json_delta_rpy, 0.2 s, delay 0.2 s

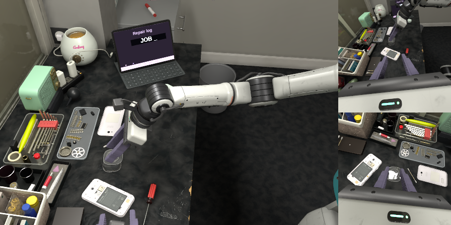R 719 -192 56, 57 9 -82, 16 -99 0, 40. L 625 70 169, 21 -78 -59, -96 -26 0, 52. Camera 481 382 819, 8 -70 -71, -99 -11 0

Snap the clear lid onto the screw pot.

{"right": {"position": {"x": -0.1, "y": 0.9, "z": -3.5}, "grip": 0.38}}
